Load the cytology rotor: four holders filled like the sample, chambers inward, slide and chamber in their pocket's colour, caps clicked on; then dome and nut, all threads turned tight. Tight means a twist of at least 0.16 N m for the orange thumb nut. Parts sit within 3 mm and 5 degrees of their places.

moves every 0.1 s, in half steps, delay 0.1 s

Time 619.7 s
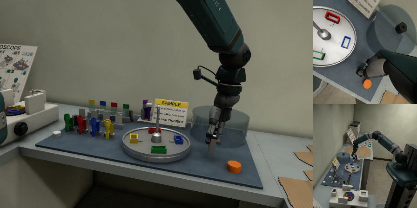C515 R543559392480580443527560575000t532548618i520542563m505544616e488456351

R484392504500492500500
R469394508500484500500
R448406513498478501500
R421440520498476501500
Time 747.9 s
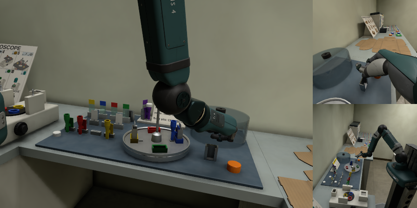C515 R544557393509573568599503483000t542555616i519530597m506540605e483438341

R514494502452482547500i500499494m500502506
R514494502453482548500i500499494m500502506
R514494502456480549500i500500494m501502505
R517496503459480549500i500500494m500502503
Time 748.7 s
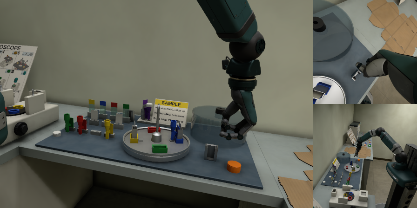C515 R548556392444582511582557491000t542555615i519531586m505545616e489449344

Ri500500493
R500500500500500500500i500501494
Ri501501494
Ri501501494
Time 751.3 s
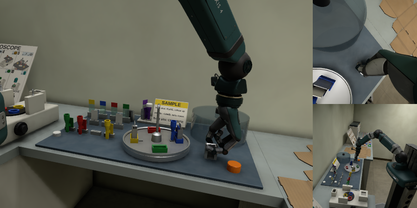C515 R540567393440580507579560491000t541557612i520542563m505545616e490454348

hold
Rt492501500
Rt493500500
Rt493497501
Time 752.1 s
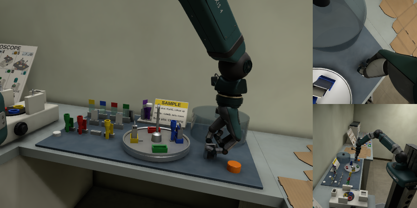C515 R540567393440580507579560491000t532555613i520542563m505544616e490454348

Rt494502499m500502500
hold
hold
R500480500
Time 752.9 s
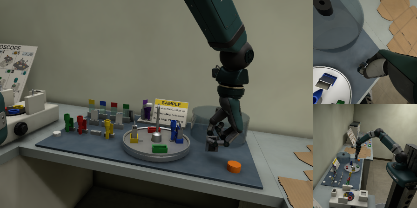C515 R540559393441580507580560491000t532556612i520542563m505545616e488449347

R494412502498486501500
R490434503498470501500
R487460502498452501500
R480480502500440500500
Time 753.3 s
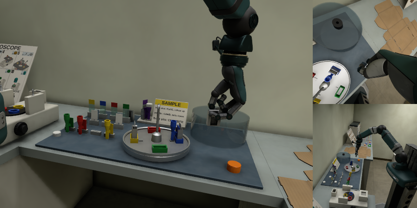C515 R538541393440580500580560500000t532556612i520542563m505545616e483440344

R475492503500434500500
R474496504500432500500
R475500503500432500500
R477500502498434501500
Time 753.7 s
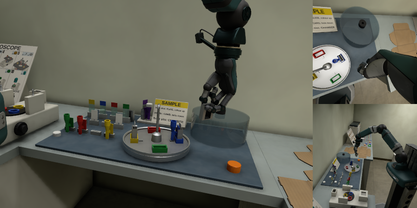C515 R534538393447580473572560536000t532556612i520542563m505545616e480438345

R477500502498434501500
R476500505500432500500
R478500504500432500500
R478500504500432500500
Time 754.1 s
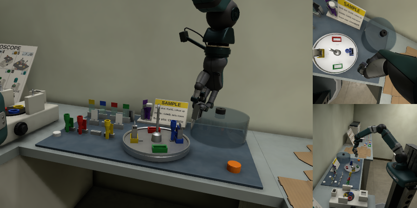C515 R529539393466580451546560566000t532556612i520542563m505545616e477437347

R480500502500434500500
R480500502500434500500
R478500504500432500500
R478498504500432500500
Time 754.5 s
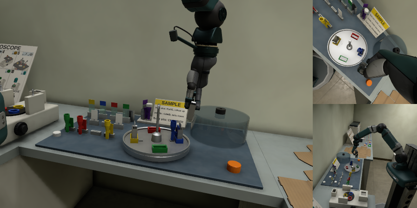C515 R526539393490580441514560579000t532556612i520542563m505545616e474435348

R480498502500434500500
R480500502498434501500
R480500502498434501500
R478500504500432500500
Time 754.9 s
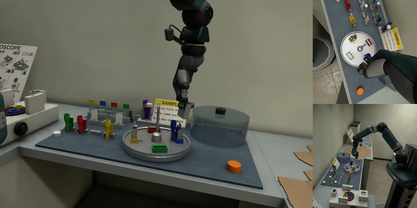C515 R523538394520580443474560576000t532556612i520542563m505545616e470432349

R476500505500432500500
R476500505500432500500
R475500503500434500500
R475500503500434500500
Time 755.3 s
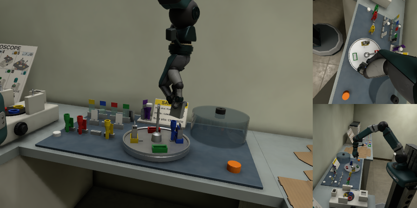C515 R519539395547580462438560550000t532556612i520542563m505545616e466429348

R474498502498432501500
R472500503498432501500
R471502504500434500500
R472508505500438500500
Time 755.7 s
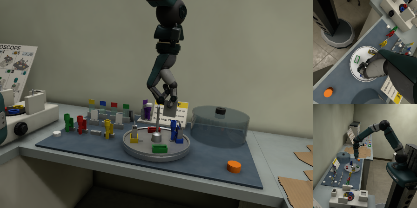C515 R514538397559580489421560514000t532556612i520542563m505545616e462426347

R476520505500446500500
R482550503500464500500
R488576501500484500500
R494576502
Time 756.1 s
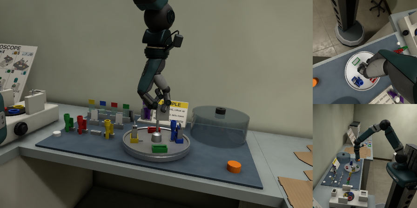C515 R508544399559580512422560484000t532556612i520542563m505545616e460425348

R497560500500498500500
R499532498
R499510498500500500500
hold
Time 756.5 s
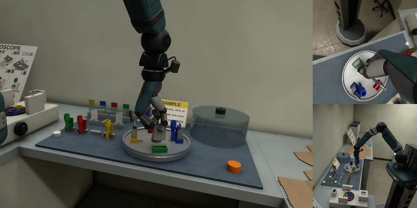C515 R508557399559580514422560482000t532556612i520542563m505545616e463431353

hold
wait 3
R503502490505508496500
R503506480510514493500
R504506478511516492500
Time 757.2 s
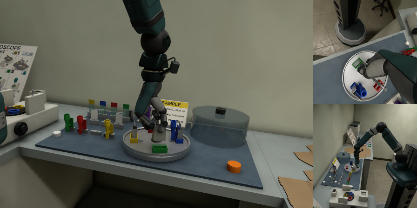C515 R508557398560579513422561484000t532556612i520542563m505545616e463431353

R502506479510516493500
R502508486506510495500
R501512494
R500514500
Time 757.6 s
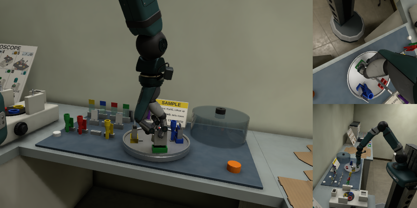C515 R509558394565575512424565497000t532556612i520542563m505545616e463429350

R500514500
R502512499
R504512499
R506510501
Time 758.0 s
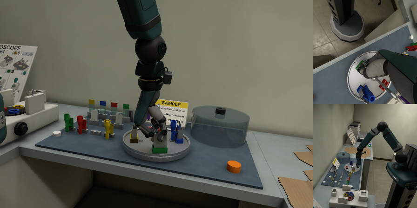C515 R508560394565575512425566497000t532557611i520542563m505544616e464430351

Ri500500501
Rt492500501m500501502
hold
Rm499502503
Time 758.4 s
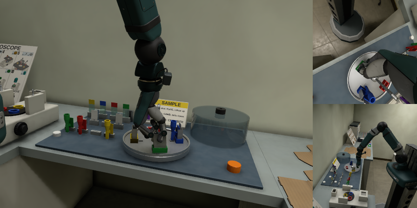C515 R508561394565575512425565497000t532556612i520542563m505544615e464430351

R507504503497500502500i501500501
R504498502495500504500m499502501
R500490503495500504500
R498490501495500504500t496499501i499500499
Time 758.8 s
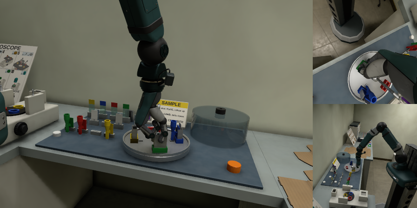C515 R509561394564576511423564495000t530557612i521542564m504547619e465431352

R498494501
R500496500498502501500t496501500m500499499
Rt496503499
Rt496504498
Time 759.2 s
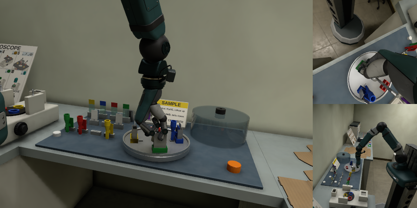C515 R509560394562578509422563494000t530557612i520542563m504547619e465431352

hold
hold
hold
hold
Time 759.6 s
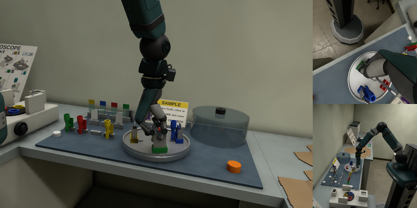C515 R509560394562578509422563494000t530559611i520542563m503547619e465431352

hold
R498502501502494499500
R497500500505488496500
R497500500505486494500
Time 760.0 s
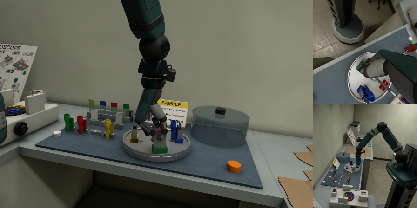C515 R509560394562577511423563492000t530559611i520542563m503547618e464431352

R497502500505488494500
R498504501
R498504501502498499500
R498506501
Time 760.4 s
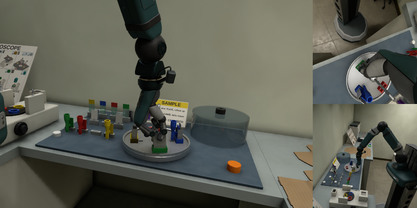C515 R508560394564575518426566489000t530559611i520542563m503548619e464430351

R498508501
R500508500
R500508500
R498508501
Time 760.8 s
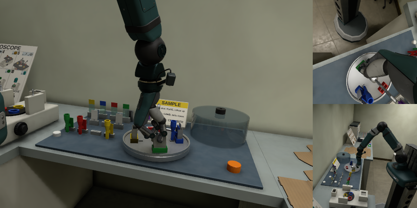C515 R508561394564575518426566489000t530559611i520542563m503547618e464430351

R498508501
Rt498503498i501500500
Rt497504498i501500501
Rt497505498m500501500
hold
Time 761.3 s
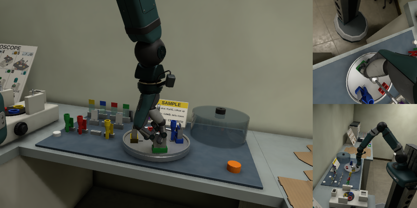C515 R508562394564575518426566489000t530560610i521542563m503547618e464431352

Rt496505497
R500502500t495504498i500499501
R502504499
R502504499t497503498i499500500
R502504499t496503498
R502504499
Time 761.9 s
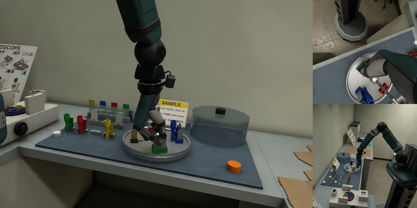C515 R508562394564575518426566489000t529560610i521542564m503548618e465431352

hold
Rt495503499
hold
Rt504490506m501495497
Rt506484508m502492494
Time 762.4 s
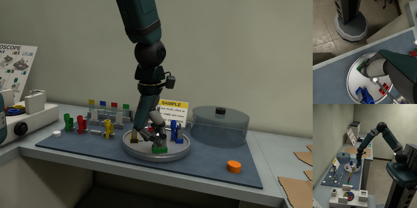C515 R508563393564575518426566489000t529561610i520542564m503548618e465431352

Rt507483508m502492494
R501500502500500500500t507485506m502492494
Rt506495501m500496497
R500500500t505504498m500501501
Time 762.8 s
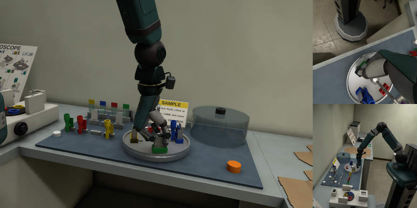C515 R509563394564575518426566489000t536544619i520542564m505540613e465431352

Rt504508497m499505504
Rt502508497m500507505
Rt500505498m499504503
hold
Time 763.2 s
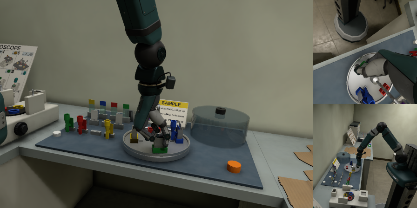C515 R509563394564575518426566489000t542549617i520542564m505543615e465431352

hold
R500482500t500502499
R500462503
R498452501
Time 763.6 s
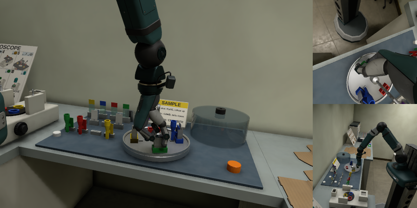C515 R509562394564575518426566489000t541551615i520542564m504544616e464430351

R500454500
R500472500t500501499
hold
hold
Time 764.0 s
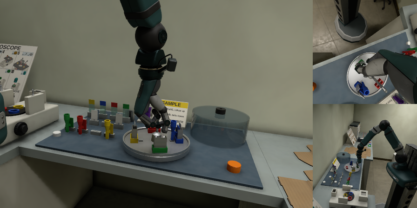C515 R508553394564575518426566489000t541553615i520542564m504544616e461426347

Rt500501499
Rt495500501
Rt495501500
hold
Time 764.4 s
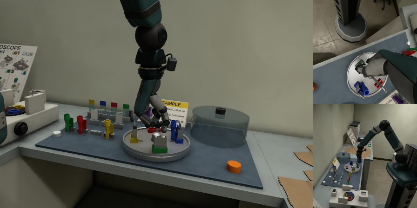C515 R508553394564575518426566489000t539554614i520542564m504544616e461426347

hold
hold
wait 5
R491480509500502500500t500498502
R478462524500506503500
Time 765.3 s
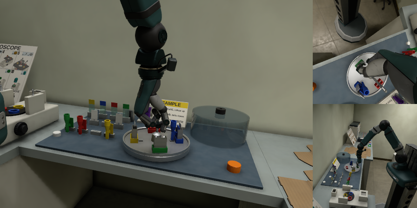C515 R508553394564575518426566489000t536555614i520542564m504544616e461426347

R456462549500512503500
R436474568499516506500
R428484581497520507500
R423492585496522505500
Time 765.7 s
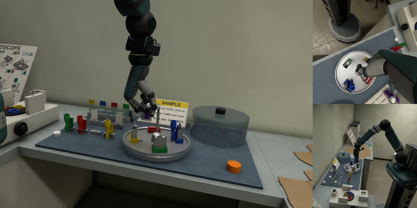C515 R500546403563576513424564495000t536553616i520542564m504544616e455424349

R422498583496524505500
R422500583496524505500
R423504585495524504500
R423510585497522502500
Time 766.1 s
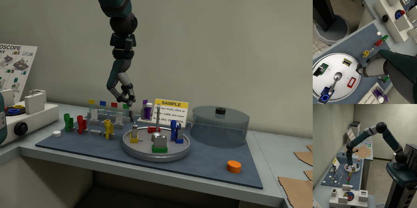C515 R481545422561579498421561508000t536553616i520542564m504544616e449429359

R428522579497520502500
R438534567498516501500
R460544544498510501500
R482546520500506500500
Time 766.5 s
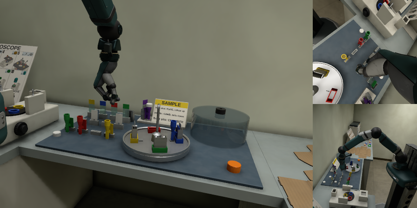C515 R467551438559580487422560517000t536553616i520542564m504544616e443440371

R496530505
hold
hold
hold
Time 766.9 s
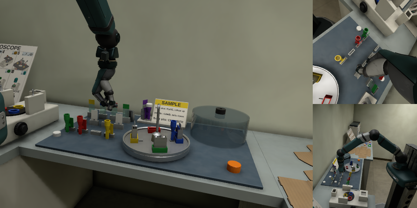C515 R466556439559580486422560519000t536553616i520542564m504544616e442445374

hold
hold
R500500500
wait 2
R513510501
R526522501
R528532502
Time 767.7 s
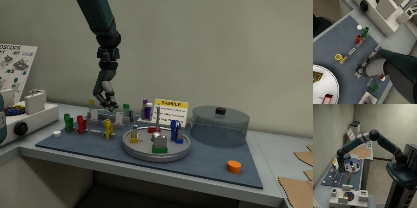C515 R467557439559580486422560518000t536553616i520542564m504544616e443445374

R520534500
R509528496
R501518492
hold
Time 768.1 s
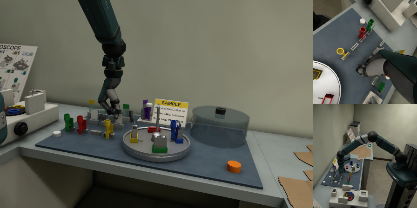C515 R471563439559580486422560518000t536553616i520542564m504544616e446450376

hold
R499500498
hold
hold
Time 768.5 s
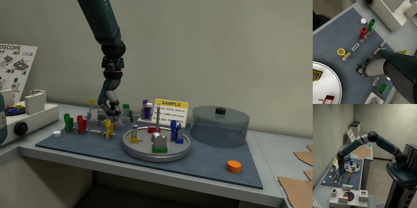C515 R471564438559580486422560519000t536553616i520542564m504544616e446449376

Rt488503500
hold
Rt489503500
Rt491502500
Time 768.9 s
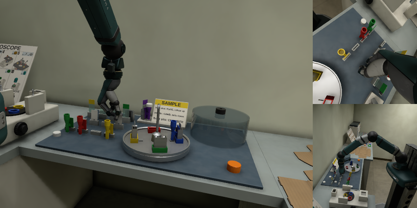C515 R471564438559580486422560518000t526555616i520542564m504544616e446449376

hold
hold
Rt498501500
hold
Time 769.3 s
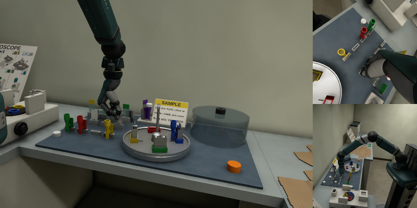C515 R471564438559580486422560518000t520555617i520542564m504544616e446449376

Rt499501499m501500500
Rt496497500
Rt496492502
Rt497488502
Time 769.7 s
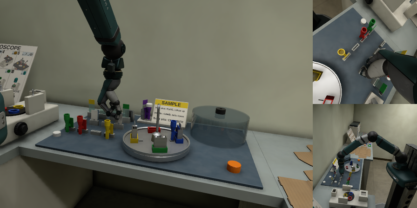C515 R471564438559580486422560519000t519554617i520542564m505544616e446449376

R500496500t496488502m500501500
R499482498
R500464497500502500500t498497500m499502501
R500446497500516500500t499503498
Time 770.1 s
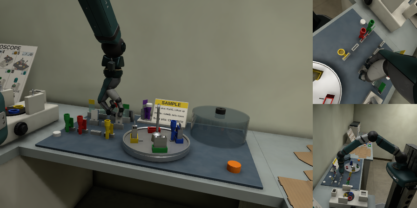C515 R471562438559580486422560519000t519544618i520542564m505545616e446449376

R503436498500532500500
R508434494500546500500t495503498m500499500
R512434489498558501500t493502499m501497499
R518440480498564501500t494501499m501496498
